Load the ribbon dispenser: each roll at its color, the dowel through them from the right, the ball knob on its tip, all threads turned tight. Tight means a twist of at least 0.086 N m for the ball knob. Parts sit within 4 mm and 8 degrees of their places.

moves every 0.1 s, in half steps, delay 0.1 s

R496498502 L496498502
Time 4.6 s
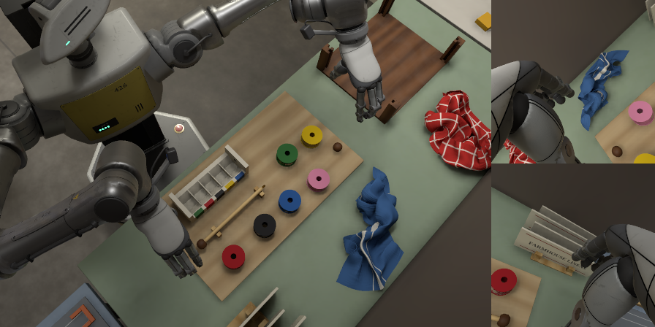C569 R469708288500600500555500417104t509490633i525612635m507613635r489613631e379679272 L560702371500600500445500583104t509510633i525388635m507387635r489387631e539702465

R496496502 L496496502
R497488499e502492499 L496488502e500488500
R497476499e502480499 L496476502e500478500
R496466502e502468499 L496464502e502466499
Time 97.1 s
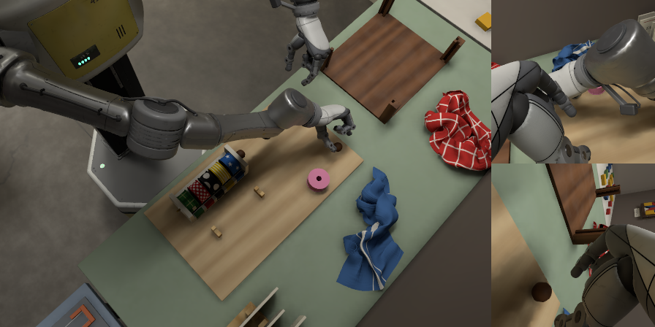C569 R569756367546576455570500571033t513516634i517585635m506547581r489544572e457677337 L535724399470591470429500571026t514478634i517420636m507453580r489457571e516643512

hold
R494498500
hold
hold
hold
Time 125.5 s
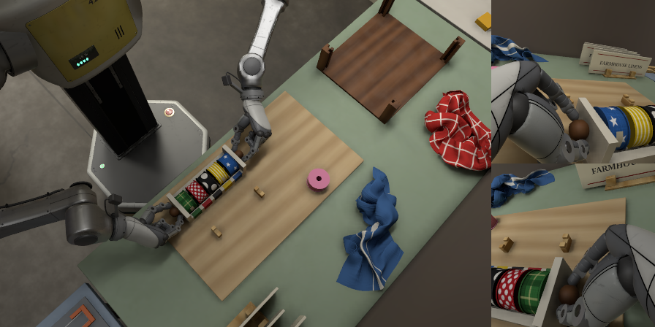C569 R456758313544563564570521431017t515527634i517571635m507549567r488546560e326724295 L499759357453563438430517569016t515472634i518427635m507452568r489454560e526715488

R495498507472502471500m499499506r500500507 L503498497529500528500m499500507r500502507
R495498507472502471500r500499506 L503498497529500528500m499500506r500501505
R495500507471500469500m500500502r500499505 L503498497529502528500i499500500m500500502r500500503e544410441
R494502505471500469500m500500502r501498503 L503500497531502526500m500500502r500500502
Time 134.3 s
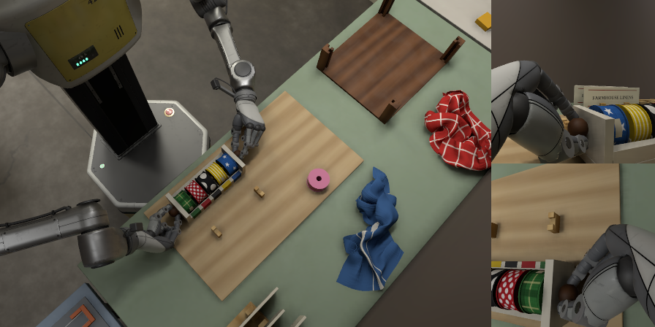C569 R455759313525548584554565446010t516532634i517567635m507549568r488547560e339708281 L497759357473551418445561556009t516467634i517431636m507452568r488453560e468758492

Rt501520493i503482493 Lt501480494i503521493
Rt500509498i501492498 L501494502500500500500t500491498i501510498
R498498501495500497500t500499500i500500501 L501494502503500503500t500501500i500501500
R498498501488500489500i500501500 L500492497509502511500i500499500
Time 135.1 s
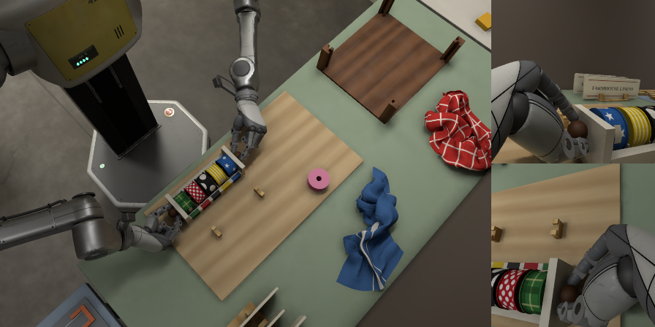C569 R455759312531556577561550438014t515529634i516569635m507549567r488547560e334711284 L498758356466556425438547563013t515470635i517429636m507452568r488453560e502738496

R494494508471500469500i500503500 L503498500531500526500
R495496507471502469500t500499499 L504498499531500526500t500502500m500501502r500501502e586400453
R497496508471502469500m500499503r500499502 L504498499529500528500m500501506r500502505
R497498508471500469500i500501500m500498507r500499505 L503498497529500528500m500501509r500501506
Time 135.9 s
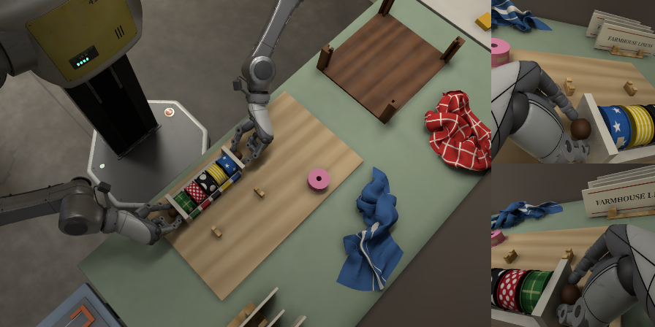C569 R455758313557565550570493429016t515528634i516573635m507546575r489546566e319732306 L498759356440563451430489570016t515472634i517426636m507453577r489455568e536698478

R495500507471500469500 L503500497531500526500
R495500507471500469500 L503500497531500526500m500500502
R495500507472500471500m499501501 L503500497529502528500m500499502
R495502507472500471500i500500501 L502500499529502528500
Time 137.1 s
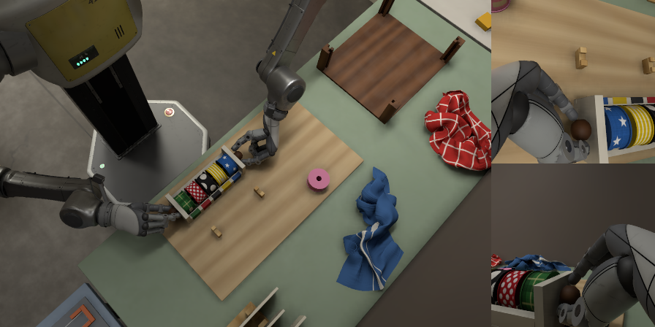C569 R454758314582551526556439444016t515528634i516574636m507546578r490544570e316752339 L499759356417549475446436555017t515472634i517426636m507453580r489456571e545661448

R497498497511502509500 L494498500489500491500t501495500i501507500
R500496497520502520500t500499500i500498500 L494496502480500480500t500496499i500504499
R503496497526500528500t501508497i501492497m500500499r500500499 L494496505472500474500t501488496i502512495m500500497r500500498
R502496496528500529500t501517494i502484494m500500497r500500497 L497496505470500471500t502480493i503520492r500500497
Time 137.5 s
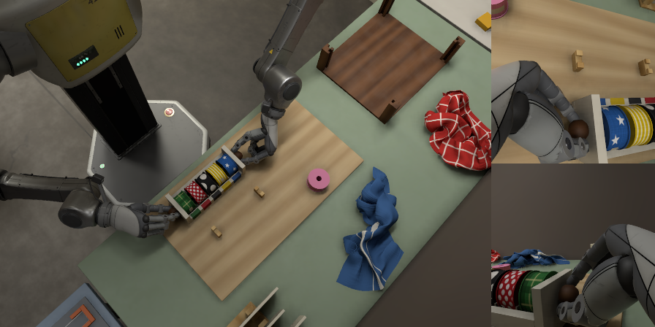C569 R454758313578554530559447439012t515529635i517569636m507547580r489544571e315750334 L498759356420554472442444559011t515469635i516431636m507453580r489456571e545669455

R502498496528500529500t502523493i503479492m500500496e507446407 L497496505470500471500t502479493i504522492m500500496r500500497e480588569
R502498496529500528500t502522493r500500497 L497496505468498472500t502479493i504522492m500500497r500500497
R502496496529500528500t502522493m500500497r500500497 L497496505469498474500t502479493m500500497r500500497
R502496496528498529500t502522493m500500497r500500497 L495496507469500474500t502479493m500500497r500500497
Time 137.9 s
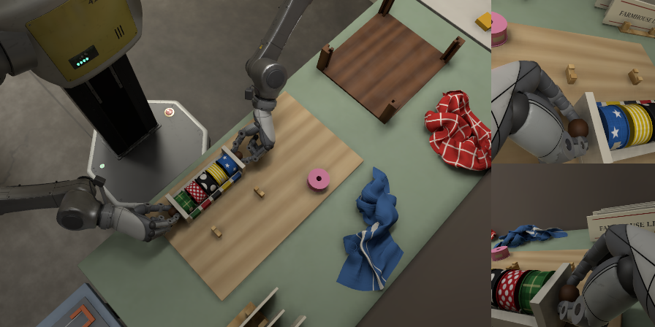C569 R455758313566562542568474431009t515531634i517566635m507547577r490544568e316740316 L498759356433562460433471568009t516467634i517431635m507452576r489456568e541688471

R502498496529498531500t502522493m500500497r500500497 L495496507468500472500t502479494m500500497r500499497
R502498496529500531500t502522493m500500497r500500497 L495498507468500472500t502480494i503523492m500500497r500499497e455584552
R502498496528500529500t502522493m500500497r500501497 L494498505468500472500t502479493m500500497r500499497e450584546
R502498496528500529500t502522493m500500497r500501497 L492498507469500474500t502479493m500500497r500499497
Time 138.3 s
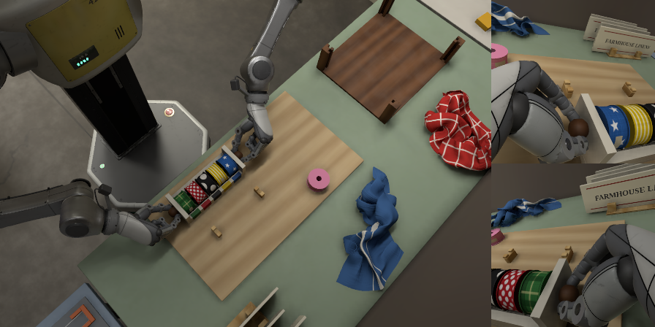C569 R455758313553564556570505429010t515531634i517567635m507547573r490544564e321727300 L498759356446565447430500572009t516467634i518431635m507452572r489456564e533704482

R500500497528498529500t502522493m500500497 L492498507469500474500t502479493m500500497
R502500496528498529500t502522493m500501497r500501498 L494498505468500472500t502479493m500499497r500499499
R502500496528500529500t502522493 L494500505468500472500t502479493r500499499
R502500496528500529500t502522493r499502499 L493500504468500472500t502479493
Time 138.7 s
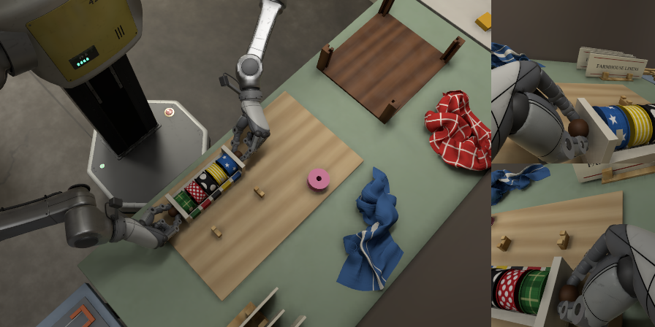C569 R455759313540560569566533433010t515531634i517566635m507547569r489545561e329715288 L498758356459562433433530568010t516468634i518432636m507452568r489454561e519723491

R502502496528500529500t502522493m500501499 L491498502468500472500t502479493
R502502496528500529500t502522493 L493500504471500472500t502479493
R500500497521498521500t502520494i503482494 L498504507479500479500t502479493
Rt502522493i504480493 Lt502479493
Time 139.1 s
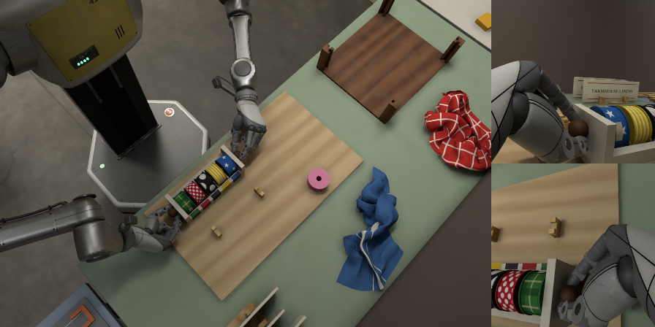C569 R455759312528552581556560442010t515531634i517566635m507549568r489547560e337706281 L497758356470553421443556559010t516468634i517432636m507451567r489454560e483751495

R500498500t502522493 Lt502479493
R500498500498500501500t502522493i503479492 Lt502479493
Rt502522493 Lt502479493
Rt502521494i502480493 Lt502480493i502521492
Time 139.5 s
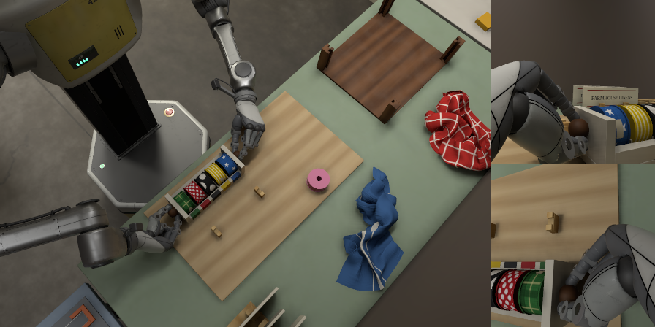C569 R455759312525549583554565446010t515531634i518567635m507549568r489547560e339705280 L497759357473551418445561557010t516468634i518432636m507451567r489454560e470757492

R500498500499500498500t501510497i502490497 Lt501490497i501510497
R498498501497500497500t500500499i501500500 L501496502501500502500t500501500i501500500
R498496501491500489500t500499500i501501500 L500494500509500511500i501499500
R497496503480500480500 L500492497520500520500
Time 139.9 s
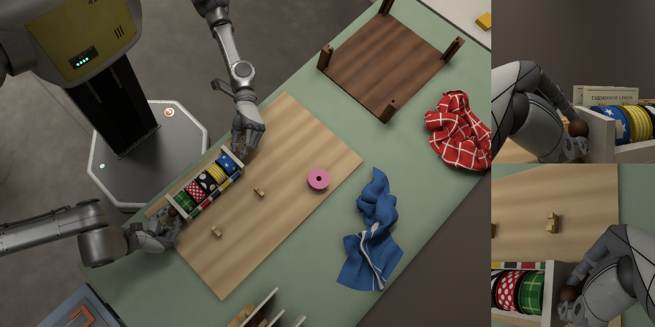C569 R455759312526550583554564445012t515530634i517567635m507549567r489547560e339705280 L497759357473551418445561557011t515469634i517431636m507451567r489454560e471757492

R497494505474500472500t500499500i501500500 L503492497525502526500t500499500i500499500e726356509
R498494507472500471500i500501500 L506496500528500526500t500501500i500498500
R495496507472500471500t500498500i500503500 L503500500531500526500t500502499i500497500
R494496508471500469500 L503498500531500526500
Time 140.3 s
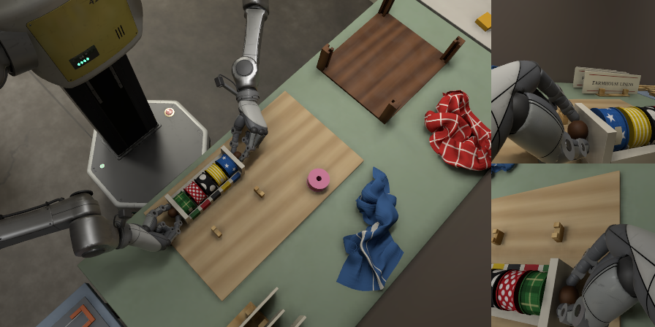C569 R455759312534558574563544436014t515528634i518569635m507549567r489547560e332710284 L497758356463558427436541565014t515471634i518430636m507451567r489454560e510732494

R494498508471500469500 L504498499530500529500t500501500i500498500m500501502r500501502
R495498510471500469500t500501500i500502500m500499504r500498503 L504498499529500528500i499499500m500501506r500501505
R495498507471500469500i499502500m500499506r500499505 L503498497531500526500r500503507
R495498507471500469500m500500506r500499506 L503498497531500526500m499500507r500502507e558408448
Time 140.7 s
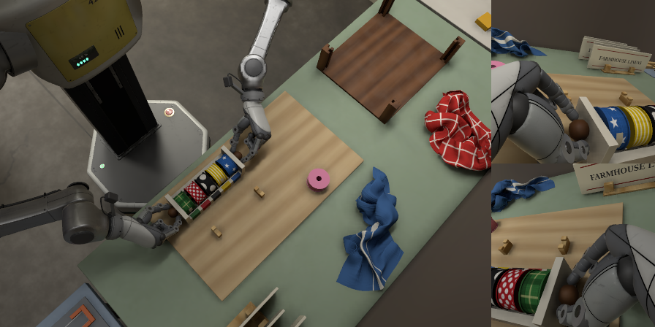C569 R455758312547564561570516430017t515527634i518572635m507549568r489546561e324721294 L498758356450563440430512571017t515472634i517427635m507452570r489455562e528712486

R495498507472502471500i499501500m500500506r501499506 L503498497531502526500m499500507r500501506
R495500507472502471500m500500502r501499505 L503498497529502528500
R495500507471500469500m500500502r500498504 L502498499529500528500m500500503r500500502
R495502507471500469500m500500502r500499502 L503500497531500526500m500500502r500500501
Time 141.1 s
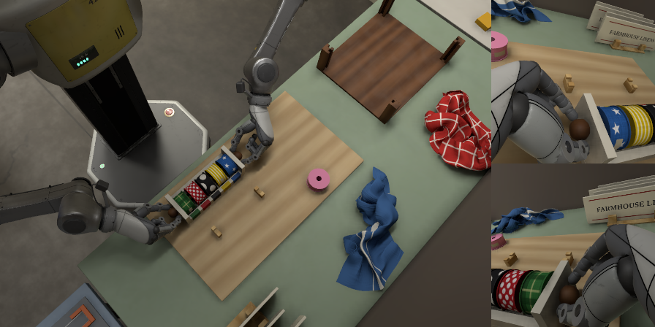C569 R455758313560564547570486430016t515528634i517573635m507548576r489545569e318734308 L498759356437563454431482570016t515472634i517427636m507453578r489456570e538695476

R495502507471500469500 L502500496531502526500
R495502507473500468500m500500502 L502500496529502528500
R494502505473500468500m500500502 L503502497529500528500
R494502505471500469500 L502502499531500526500
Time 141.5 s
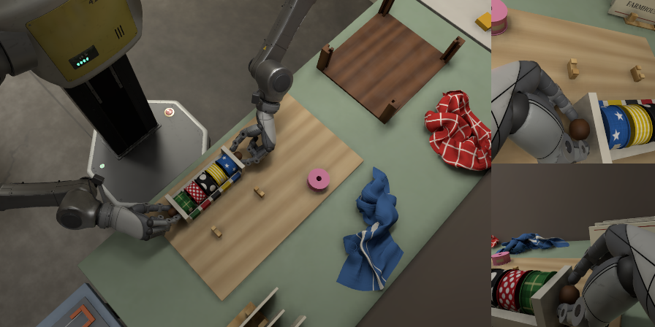C569 R454758313573559534564457436016t515528634i517574635m507548577r489543570e315745325 L498759356424556467438454564016t515472634i517427636m507453580r489456571e544678463

R495502504478502477500 L502500499525500520500
Rm500499501 L502498499
R500500503497500497500
R500498503 L498498501
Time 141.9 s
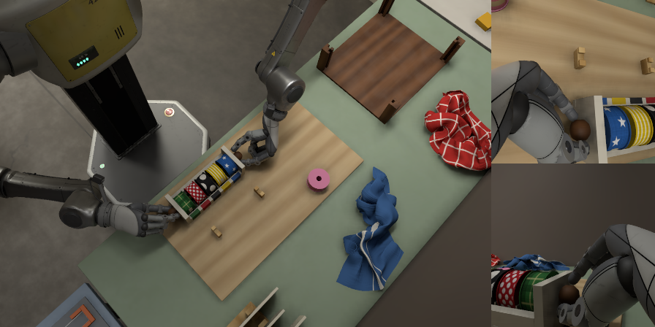C569 R454758313582551525555439444016t515528634i517574635m507547579r489543570e316752339 L499759355416549475446436555016t515472634i517427636m507453580r489456571e545662448

hold
hold
hold
hold
